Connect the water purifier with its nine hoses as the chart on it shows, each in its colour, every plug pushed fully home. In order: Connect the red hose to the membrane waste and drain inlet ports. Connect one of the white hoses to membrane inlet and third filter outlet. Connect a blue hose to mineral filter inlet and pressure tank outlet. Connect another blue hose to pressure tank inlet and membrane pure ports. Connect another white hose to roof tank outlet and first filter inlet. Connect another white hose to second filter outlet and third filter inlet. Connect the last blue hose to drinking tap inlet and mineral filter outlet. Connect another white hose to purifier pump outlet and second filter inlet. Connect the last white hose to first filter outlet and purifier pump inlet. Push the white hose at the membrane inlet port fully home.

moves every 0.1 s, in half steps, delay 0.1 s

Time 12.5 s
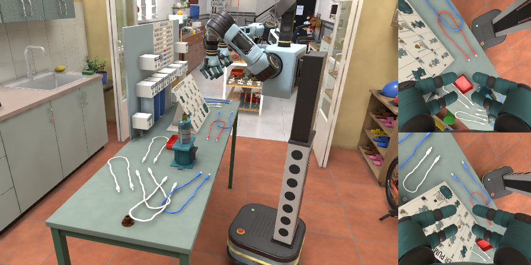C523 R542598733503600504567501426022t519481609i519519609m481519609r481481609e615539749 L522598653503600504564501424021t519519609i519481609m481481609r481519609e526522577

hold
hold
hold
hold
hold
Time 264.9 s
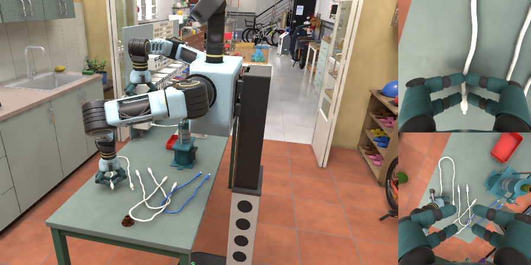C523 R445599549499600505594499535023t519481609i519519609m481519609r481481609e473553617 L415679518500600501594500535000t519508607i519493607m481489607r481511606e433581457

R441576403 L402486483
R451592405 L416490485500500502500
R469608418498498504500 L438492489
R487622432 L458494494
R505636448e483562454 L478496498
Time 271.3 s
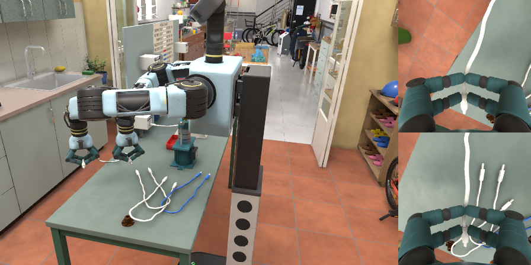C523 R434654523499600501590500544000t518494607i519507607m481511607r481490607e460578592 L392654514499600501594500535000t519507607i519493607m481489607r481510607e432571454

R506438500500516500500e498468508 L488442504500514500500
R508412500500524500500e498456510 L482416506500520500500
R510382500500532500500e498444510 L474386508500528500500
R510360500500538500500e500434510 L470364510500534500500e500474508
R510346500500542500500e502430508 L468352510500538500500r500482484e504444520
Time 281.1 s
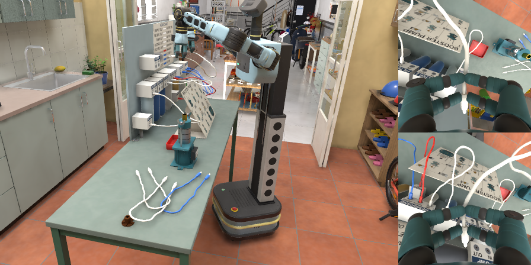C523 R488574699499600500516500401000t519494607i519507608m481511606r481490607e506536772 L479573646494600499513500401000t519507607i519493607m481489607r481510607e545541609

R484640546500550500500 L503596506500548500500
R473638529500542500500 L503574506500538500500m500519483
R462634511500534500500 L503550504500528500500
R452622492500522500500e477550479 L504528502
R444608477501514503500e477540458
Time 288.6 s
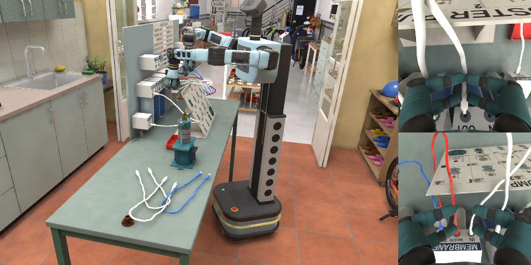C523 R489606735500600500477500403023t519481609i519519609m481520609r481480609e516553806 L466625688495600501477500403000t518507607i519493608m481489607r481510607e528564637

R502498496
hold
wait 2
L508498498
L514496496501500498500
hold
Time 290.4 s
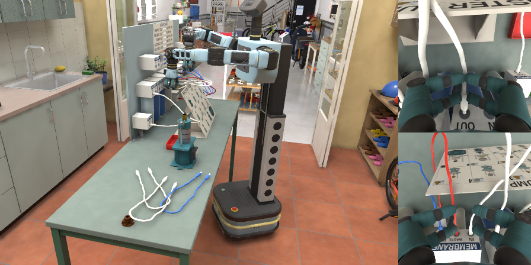C523 R488606734500600500477500403023t519481609i519519609m481520609r481480609e516553806 L464624688496600501477501403000t518507607i519493608m481489607r481510607e527564640

L483498502
L486498501
L490498501499500502500
L490500501
L490500501
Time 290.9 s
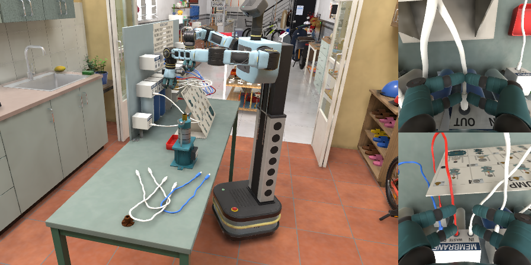C523 R489606734499600500477500403023t519481609i519519609m481520609r481480609e516553806 L462624689496600501477500403000t519507607i519493608m481489607r481510607e527565645

L487500502
hold
L487500502
L490500501
hold
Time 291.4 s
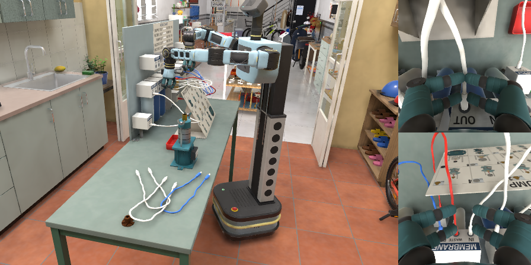C523 R489606734500600500477500403023t519481609i519519609m481520609r481480609e516553806 L461624689496600501477500403000t519507607i519493608m481489607r481510607e527566647

L490500501
hold
hold
Li500518481
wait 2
L500502500t500490492i500516484m500517486r500484486
L505502498t500498496i500506492m500508493r500492493
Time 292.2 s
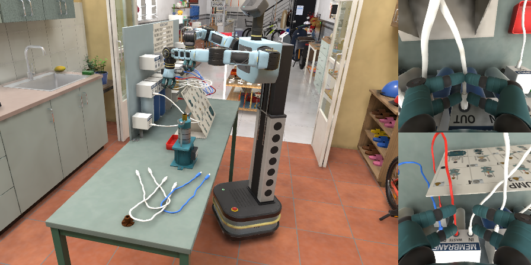C523 R489606734499600500477500403023t519481609i519519609m481520609r481480609e516553806 L460624689495600501477500403000t519507607i519493608m481489607r481510607e527566648

Lt500508501i500493499m500497500r500504500
Lt500512502i500488501m500492502r500508502
Lt500512503i500487502m500492502r500509502
L507498499t500507502m500492502r500508502
L513490498t500502501i500496501m500497501r500503501
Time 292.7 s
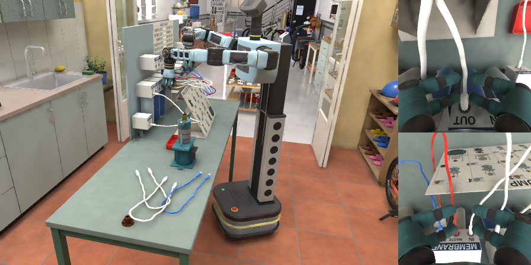C523 R488606735500600500477500403023t519481609i519519609m481520609r481480609e516553806 L460625689495600501477500403017t519518608i519484608m481483608r481517608e527566645

L517480493i500499500
L525462491t500499500i500501500m500501500r500499500
L533442488
L547416484
L558394481e516444445
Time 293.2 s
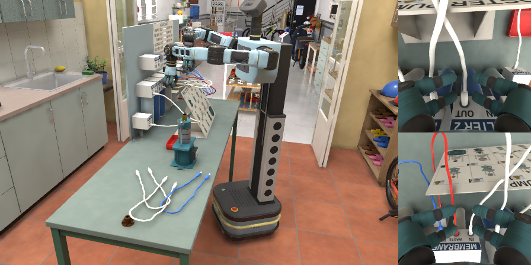C523 R488606734500600500477500403023t519481609i519519609m481520609r481480609e516553806 L464619688495600501477500403022t519519609i519481609m481480609r481520609e527563640

L565374476e520436447
L566366474e526434452
L561374476e526438464
L553392481501500498500e523450474
L540418485
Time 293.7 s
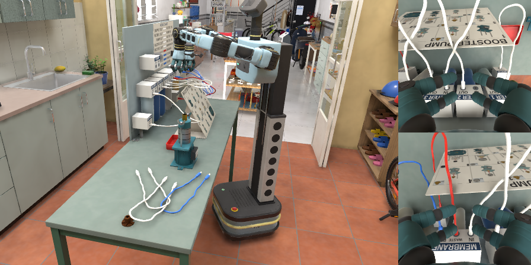C523 R489606734500600500477500403023t519481609i519519609m481520609r481480609e516553806 L476594684494600501477500403022t519519609i519481609m481481609r481519609e532549628

L529442488
L517466493
hold
hold
hold
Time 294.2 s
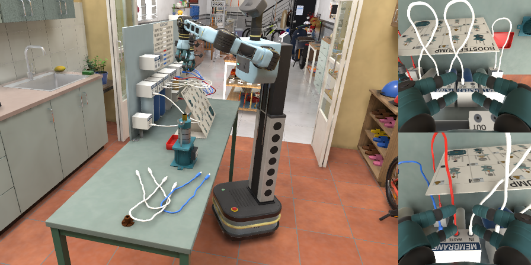C523 R488606734500600500477500403023t519481609i519519609m481520609r481480609e516553806 L481582682495600501477500403022t519519609i519481609m481481609r481519609e535544626

L504500497
hold
R503492499500504500500 L507500492500502500500
R503480499500510500500 L513502484500504500500
R505464496500522500500 L526504469499508497500
R507452488500536500500 L543508446498512495500
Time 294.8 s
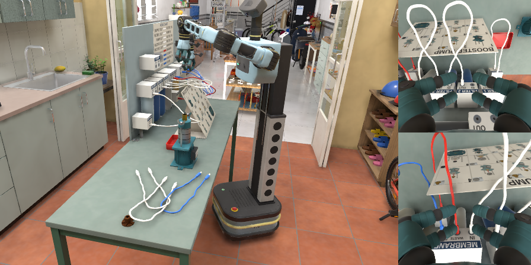C523 R488604735500600500473500404023t519481609i519519609m481520609r481480609e516552806 L482583681495600501475500403022t519519609i519481609m481481609r481519609e535544625

R507444474500552500500 L561510421498518492500
R511438458500566500500 L577514399496520491500e549514404
R512446443499576497500 L585516389497520489500e560516401
R515458431497582496500 L584516395497518489500
R517472423496584498500e478460440 L570512413497514489500
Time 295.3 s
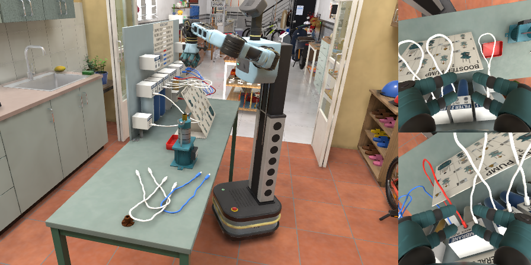C523 R490592726501600499430500428023t519481609i519519609m481520609r481480609e513545799 L498586660500600500462500407022t519519609i519481609m481481609r481519609e546548604

R517480418496586498500e479458434 L552508437496510491500
R518484416496586498500e481460433 L533506461497506494500
R518486416496584500500e484464432 L519502481
R517488423496578500500e489470437
R516488432496568500500e494474444
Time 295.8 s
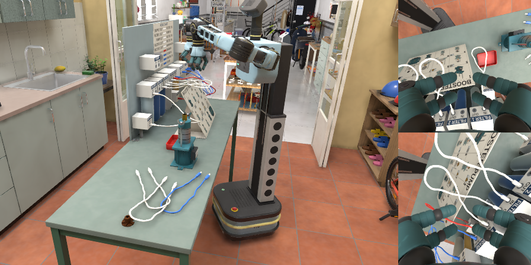C523 R493588708501600497402500483023t519481609i519519609m481520609r481480609e509537784 L505587651504600498458500409022t519519609i519481609m481481609r481519609e552550597

R513490446496554500500e496480457
R511492463496538500500
R507496479497524501500
R505498491497512501500
hold
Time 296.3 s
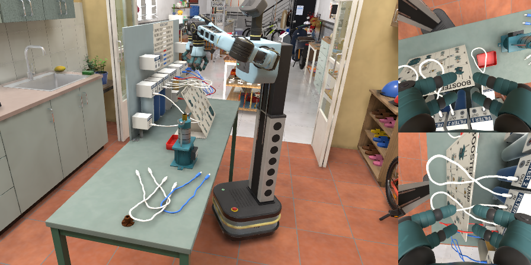C523 R495587700500600496401500510023t519481609i519519609m481520609r481480609e509534778 L505587651504600498458500409022t519519609i519481609m481481609r481519609e552549597

hold
hold
L502500501
hold
L501500503
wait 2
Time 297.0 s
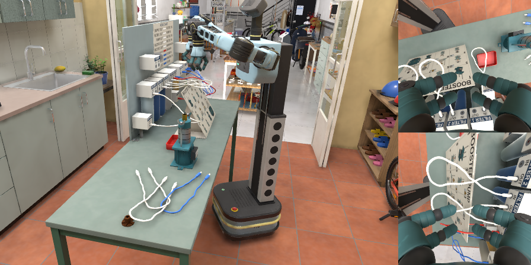C523 R495587699500600495401500511023t519481609i519519609m481520609r481480609e509534778 L505587651504600498458500409022t519519609i519481609m481481609r481519609e552550597

hold
hold
B502503501
B506508502
R501500498 B510515504
B513521505
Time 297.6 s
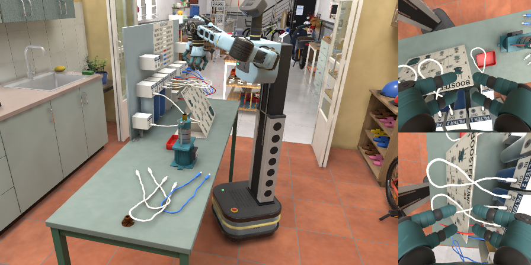C523 R494587698500600494401500511023t519481609i519519609m481520609r481480609e508534776 L504587650504600497458499409022t519519609i519481609m481481609r481519609e551550595

B517527507
B521532508
B525537509
B527541510
B530546512
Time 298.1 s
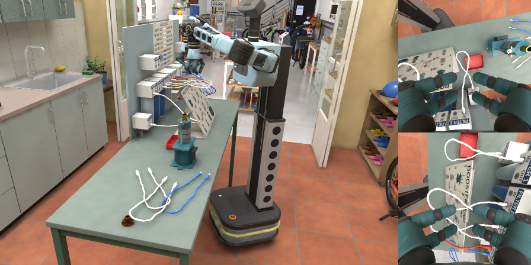C523 R488587675500600495400500508023t519481609i519519609m481520609r481480609e500534756 L499587627504600498461500408022t519519609i519481609m481481609r481519609e549550577

B532550513
B535553513
B536556514
B538558515
B539559515
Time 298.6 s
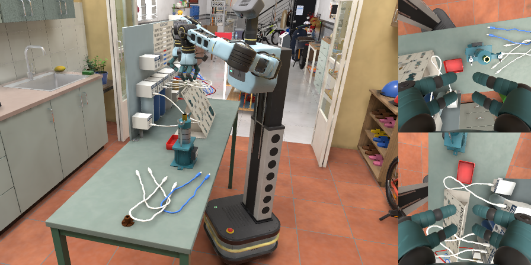C523 R480587637500600495400500503023t519481609i519519609m481520609r481480609e488534720 L493587590505600498466500406022t519519609i519481609m481481609r481519609e545550543

B539560515
B539561515
B539560515
B538559515
B537557514
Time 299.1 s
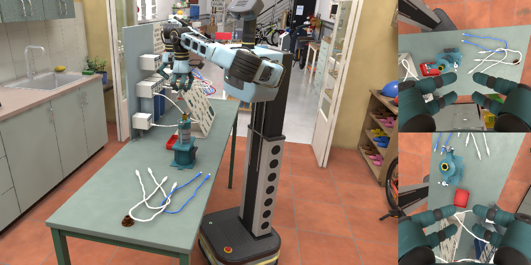C523 R472587592500600495400500497023t519481609i519519609m481520609r481480609e476534676 L488587546505600498471500404022t519519609i519481609m481481609r481519609e543550503

B536555514
B534552513
B532549512
B529545511
B526540510
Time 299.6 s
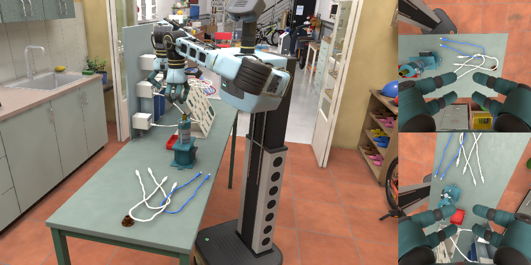C523 R468587554501600495400500492023t519481609i519519609m481520609r481480609e467534637 L486587508505600499476500403022t519519609i519481609m481481609r481519609e543550467

B523535509
B520530508
B516525506
B513519505
B509513503
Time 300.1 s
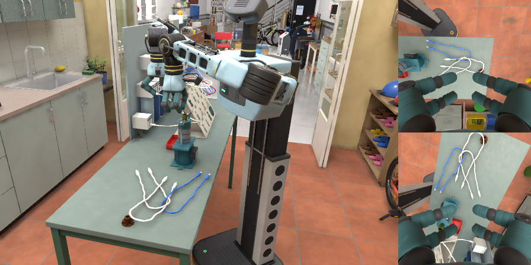C523 R466587531501600495401500489023t519481609i519519609m481520609r481480609e463534612 L486587486505600499479500402022t519519609i519481609m481481609r481519609e544549445

B505507502
hold
hold
hold
R502500501
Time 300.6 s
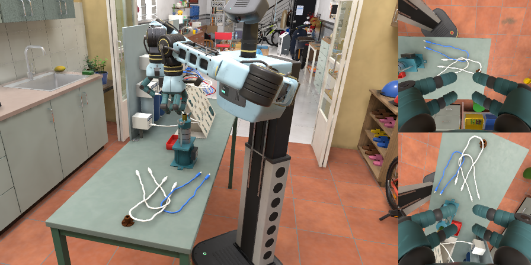C523 R466587528501600495401500489023t519481609i519519609m481520609r481480609e462534607 L486587483505600499479500402022t519519609i519481609m481481609r481519609e544549440

hold
hold
hold
hold
R503514503 L500512503
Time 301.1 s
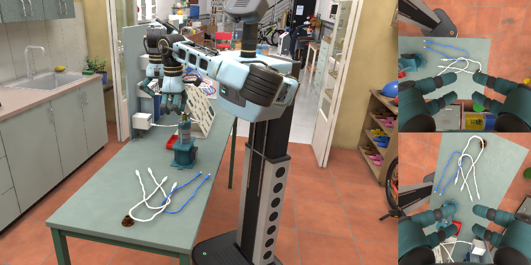C523 R466587527501600495401500489023t519481609i519519609m481520609r481480609e462534607 L486587483505600499479500402022t519519609i519481609m481481609r481519609e544550441

R502534501 L497528500
R502564501 L493556496
R499592502500502500500 L490580494
R500624503e481540491 L485610492
R500648503e478548486 L483632493
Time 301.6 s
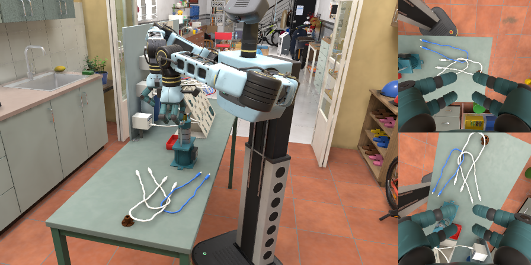C523 R466599527501600495401500489023t519481609i519519609m481520609r481480609e460537606 L484598482505600499479500402022t519519609i519481609m481481609r481519609e544553440

R503662503500502500500e477556477 L480646493
R503666503e477564472 L480654493e485558502
R502668504497504500500e480568469 L478656492499502502500e483560507
R502664504 L480656490
R502650504 L481648491
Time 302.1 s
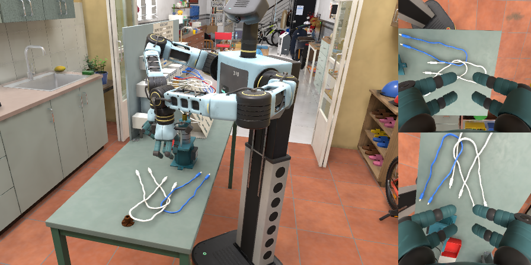C523 R465634527501600496400501491023t519481609i519519609m481520609r481480609e455549601 L479629480506600499479500402022t519519609i519481609m481481609r481519609e541565440

R502630504 L483636493
R502598504499502502500 L486612495
R503568503e499534480 L488588495e487536515
R503536503 L493558496e491522511
R502516501 L497536497500500503500e495510506
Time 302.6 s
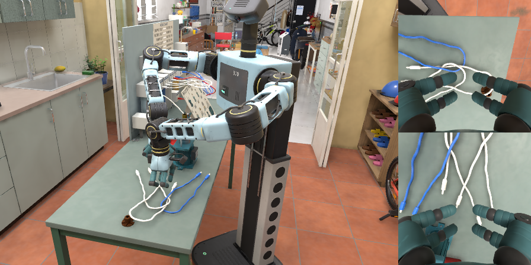C523 R465657528501600496400501492023t519481609i519519609m481520609r481480609e453562595 L475655478506600499478500402022t519519609i519481609m481481609r481519609e537578443

Le497506503
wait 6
L502498501
hold
hold
R504512493t500495500i500505500m500505500r500495500 L506506502500492500500
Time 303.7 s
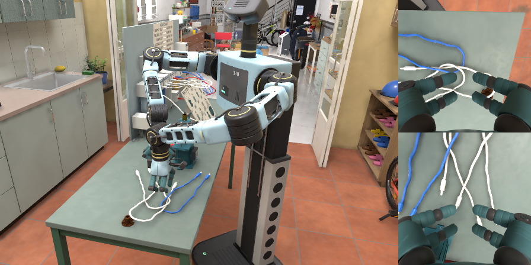C523 R465658528501600495400500493023t519481609i519519609m481520609r481480609e453563594 L475658478505600499478500402022t519519609i519481609m481481609r481519609e536579444

R503528481500498500500 L511514502500480500500
R505554464500496500500 L521528503500464500500
R507576453499494502500 L529538504500450500500
R507588450e518564434 L533544505500440500500
R506590457499496502500e523564438 L536548505500436500500
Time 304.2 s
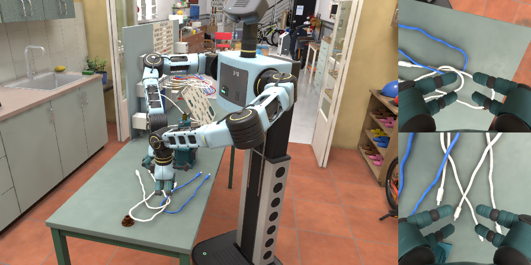C523 R466668522501600496400500490032t519476609i519524609m481524609r481476610e454569588 L478663479505600500501500400022t519519609i519481609m481481609r481519609e538581443

R505582473 L536548505500434500500
R505572486 L534550506500436500500
R504554495 L533554505500442500500
R502536501t500505500i500495500m500495500r500504500 L527558505500452500500
R500520503e504524501 L519560503500468500500
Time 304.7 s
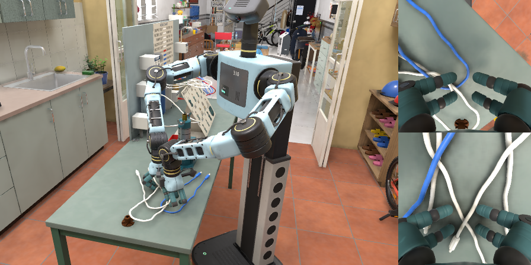C523 R467684517501600496401500489032t519476609i519524609m481524609r481476609e458580579 L485674479505600502545500411022t519519609i519481609m481481609r481519609e542587442

Rt500505500i500495500r500505501 L509560502
R500512503t500505500i500495500m500496501r500504501 L502550501499494502500
Rt500505500i500495500m500496501r500504501 L499536502t500495500i500505500m500505500r500495500
Rt500505500i500495500r500504501 L499518502
Rt500505500i500495500m500497502 L502512501500500500500t500495500i500505500m500504501r500496501
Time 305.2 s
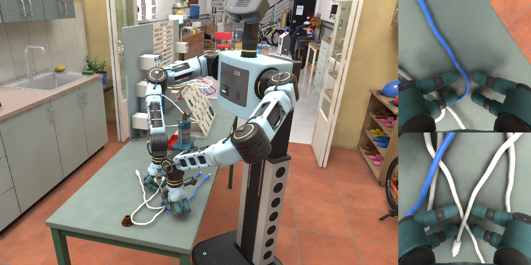C523 R467684516500600496401500489016t519484609i519517609m481517607r481482607e459582579 L487684480504600502555500416017t519517609i519483609m481483608r481517608e542593444

Rt500505500i500495500m500497502r500503502 Lt500495500i500505500m500504501r500496501
Rt500505500i500495500m500497502r500503502 Lt500495501i500505501r500497502
Rt500505500i500496500m500497502r500503502 Lt500496501i500504501m500503502r500497502
Rt500505500i500496500m500497502r500503502 L503510500t500496501i500504501m500503502r500497502
Rt500505500i500496500m500497502r500503502 Lt500495501i500505501m500503502r500497502
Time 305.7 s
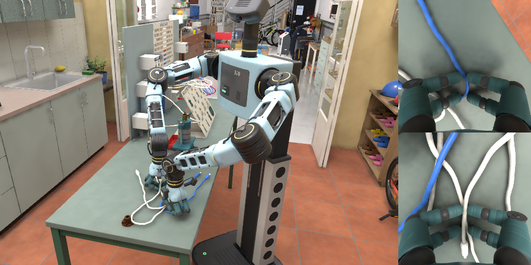C523 R467685517500600495401500489004t519491609i519511609m481512607r481488607e459583579 L487684480503600502555500417004t518510609i519489609m481488608r481511608e542593444

Rt500499500i500500501m500497502r500503502 Lt501500500i500503500m500504501r500496501
Rm500497502r500503502 Lt500501500i500500499m500499501r500496501
Rm500496502r500504502 Lr500496501
Rt500503498i500496497m500498499r500502499 Lt500494496i500509494m500507496r500493496
Rt500509494i500488491m500490493r500510493 Lt500489491i500516487m500515489r500487489
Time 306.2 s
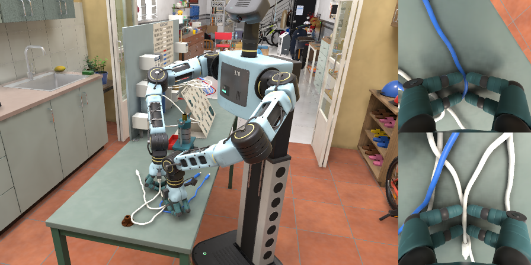C523 R467684517500600496401500489005t519490609i519511609m481510608r481490608e459583579 L487684480503600502555500417003t519509609i519490609m481488608r481508608e542593444

Rt500513489i500482483m500483485r500517485 Lt500485487i500521480m500520482r500482482
Rt500514488i500480482m500482484r500518484 Lt500487489i500519482m500518485r500484485
Ri500481482
R500508503 Li500518483
hold
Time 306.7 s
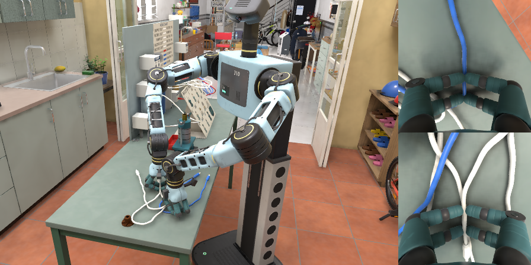C523 R467685517500600495401500489002t519491608i519509607m481509606r481491606e459583579 L487685480503600502555500417000t519507607i519493607m481492606r481506606e542593444

hold
R500500503 L501500498
R500492503 L504492495
R500490503 L506482484e506484490
L508474473e512478484
L514470457r500484484e523474477
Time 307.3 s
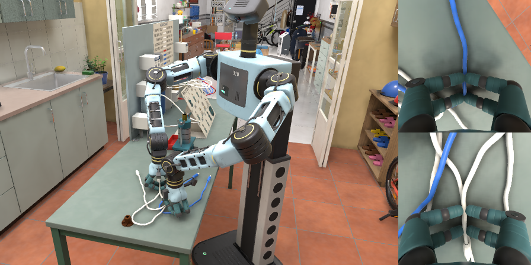C523 R466684517501600495401500489002t519491608i519509607m481509606r481491606e458582579 L487683478504600502555500416000t519507607i519493607m481492607r481506607e543592443

L518472446
L518474434
L518478431
L519478429
L518478428
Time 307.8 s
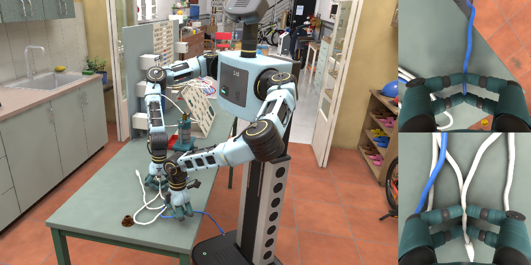C523 R467684517500600495401500489002t519491608i519509607m481509607r481491607e458582580 L490678465504600503555500416000t519507607i519493607m481492607r481506607e550587438

L519478429
L521480428
L522480429
L522482429
L522482429
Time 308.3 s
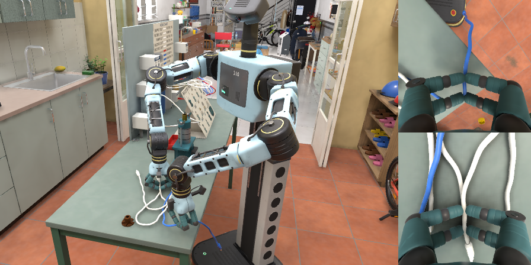C523 R467684517500600495401500489002t519491608i519509607m481509607r481491607e458582580 L494674449504600503555500416000t519507607i519493607m481492607r481506607e558584434

L524482430e524484491
L524482430
L525482429
L525482429
L524482430
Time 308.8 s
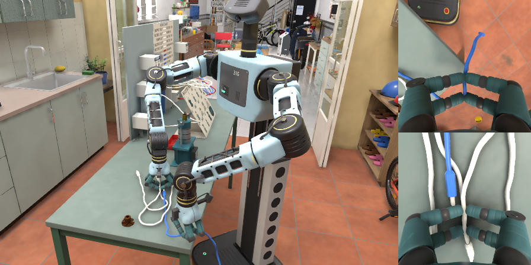C523 R467684517500600495401500489002t519491608i519509607m481509607r481491607e458582579 L500670432504600503555500416000t519507607i519493607m481492607r481506607e566580432

L523482435
L519484442
L515488455
L511490470
L508494485
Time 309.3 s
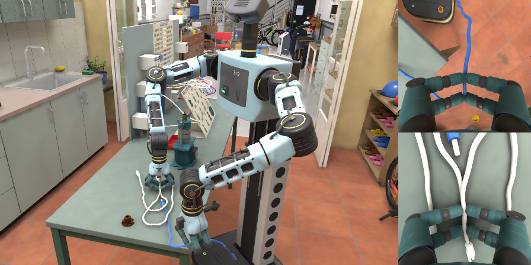C523 R467684517500600495401500489002t519491608i519509607m481509607r481491607e458582580 L503667421504600503555500416000t519507607i519493607m481492607r481506607e569579431

L504496495
hold
hold
hold
hold
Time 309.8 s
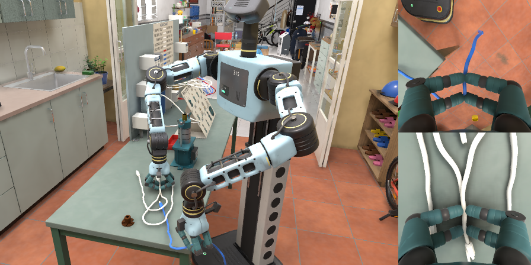C523 R467684517500600495401500489002t519491608i519509607m481509607r481491607e458582580 L504667419504600502555500416000t519507607i519493607m481492607r481506607e570579431

hold
hold
hold
hold
hold
